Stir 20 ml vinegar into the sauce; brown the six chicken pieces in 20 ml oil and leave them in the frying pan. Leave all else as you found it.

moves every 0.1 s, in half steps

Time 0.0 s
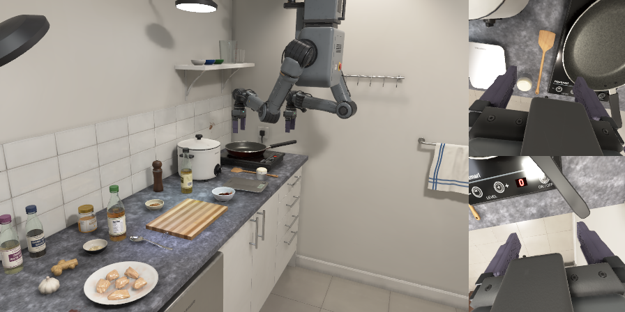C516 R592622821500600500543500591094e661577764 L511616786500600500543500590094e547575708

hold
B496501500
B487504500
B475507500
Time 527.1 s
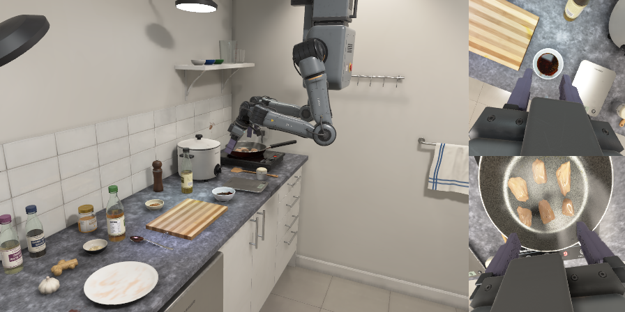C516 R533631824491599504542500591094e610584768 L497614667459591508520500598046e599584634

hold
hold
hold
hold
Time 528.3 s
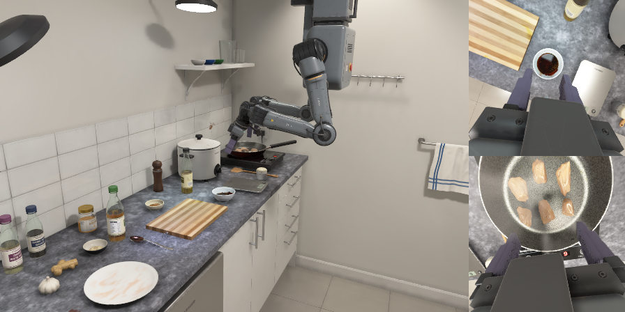C516 R533631824491599504542500591094e610584768 L497614667459591508520500598046e599584634

hold
hold
hold
hold
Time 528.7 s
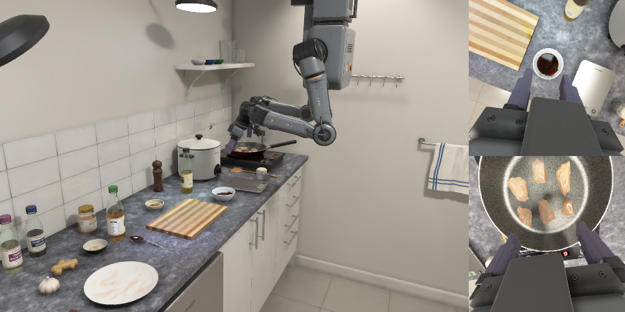C516 R533631824491599504542500591094e610584768 L497614667459591508520500598046e599584634

hold
hold
hold
hold
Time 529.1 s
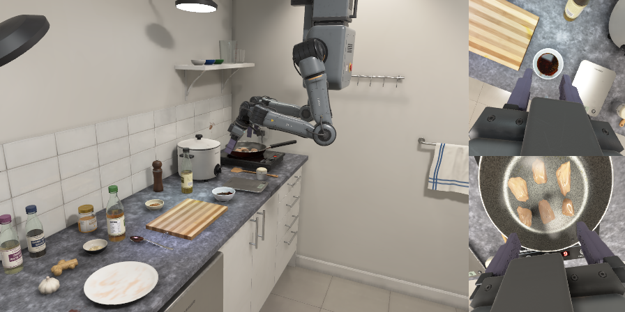C516 R533631824491599504542500591094e610584768 L497614667459591508520500598046e599584634

hold
hold
hold
hold
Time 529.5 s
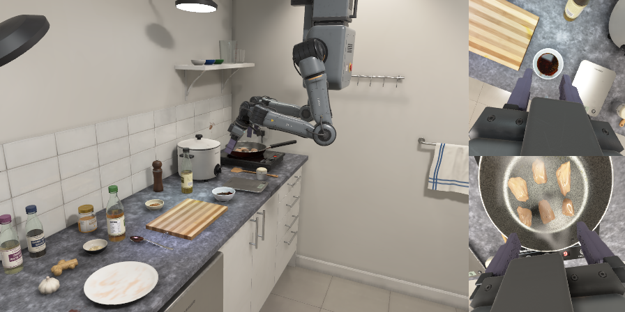C516 R533631824491599504542500591094e610584768 L497614667459591508520500598046e599584634

hold
hold
hold
hold
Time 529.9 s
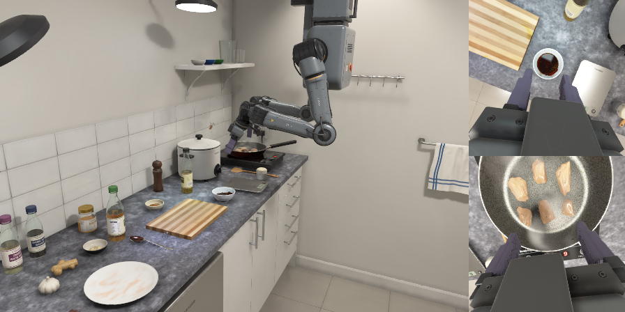C516 R533631824491599504542500591094e610584768 L497614667459591508520500598046e599584634

hold
hold
hold
hold
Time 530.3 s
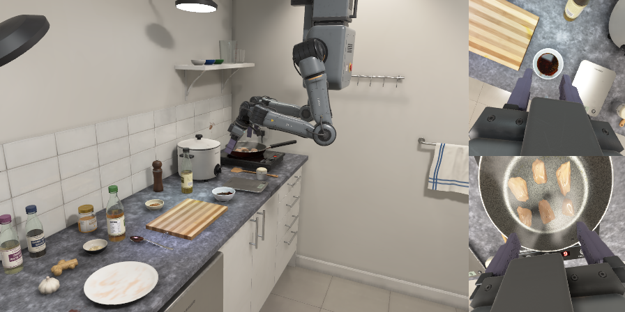C516 R533631824491599504542500591094e610584768 L497614667459591508520500598046e599584634

hold
hold
hold
hold
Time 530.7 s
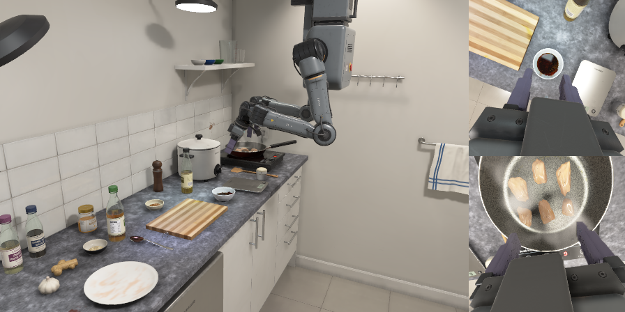C516 R533631824491599504542500591094e610584768 L497614667459591508520500598046e599584634

hold
hold
hold
hold
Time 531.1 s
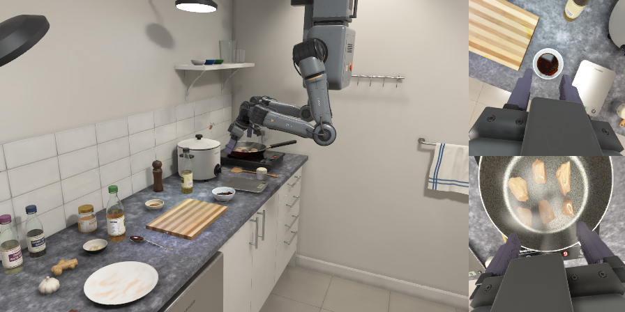C516 R533631824491599504542500591094e610584768 L497614667459591508520500598046e599584634

hold
hold
hold
hold
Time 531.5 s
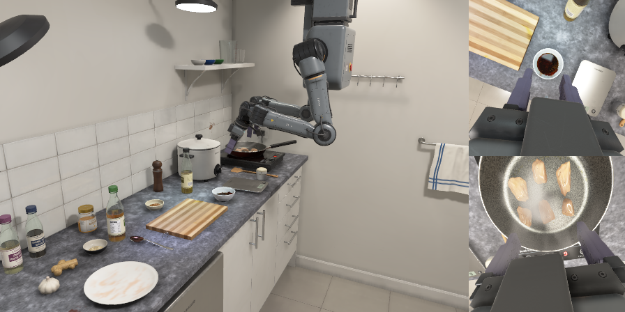C516 R533631824491599504542500591094e610584768 L497614667459591508520500598046e599584634

hold
hold
hold
hold
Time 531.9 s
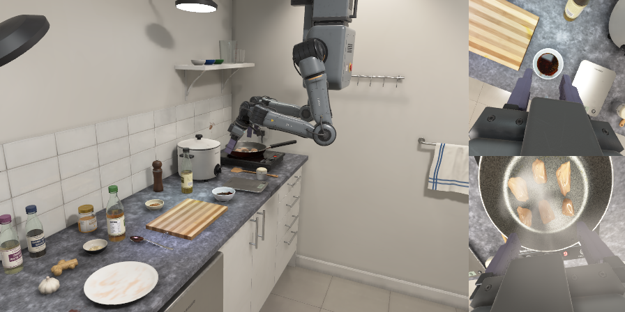C516 R533631824491599504542500591094e610584768 L497614667459591508520500598046e599584634

hold
hold
hold
hold
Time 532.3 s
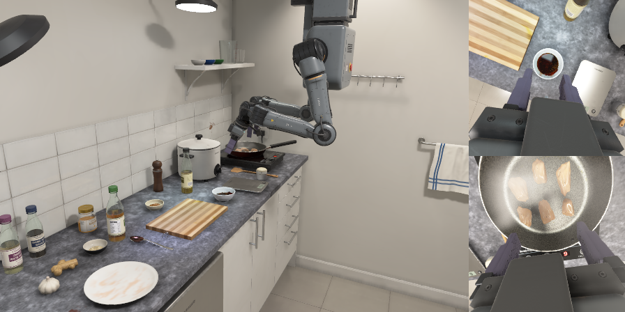C516 R533631824491599504542500591094e610584768 L497614667459591508520500598046e599584634

hold
hold
hold
hold
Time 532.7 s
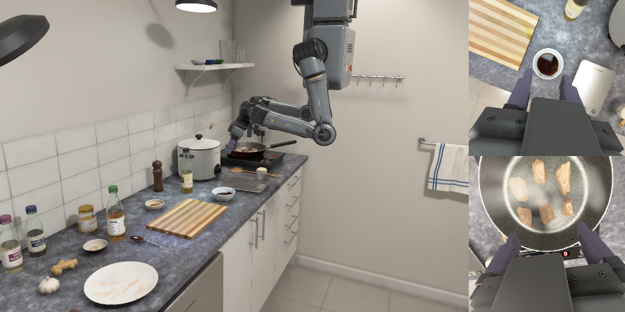C516 R533631824491599504542500591094e610584768 L497614667459591508520500598046e599584634

hold
hold
hold
hold
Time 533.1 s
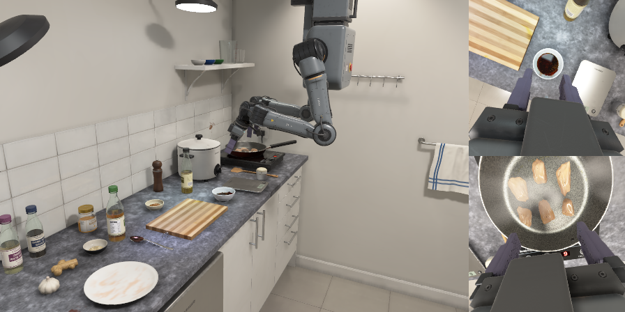C516 R533631824491599504542500591094e610584768 L497614667459591508520500598046e599584634

hold
hold
hold
hold
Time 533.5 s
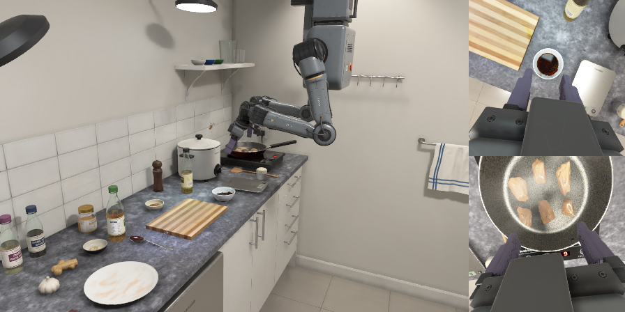C516 R533631824491599504542500591094e610584768 L497614667459591508520500598046e599584634

hold
hold
hold
hold
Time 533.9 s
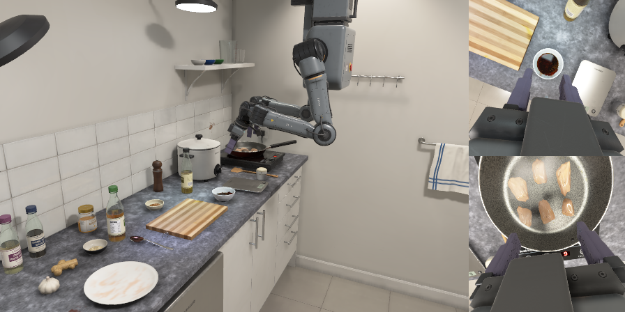C516 R533631824491599504542500591094e610584768 L497614667459591508520500598046e599584634

hold
hold
hold
hold
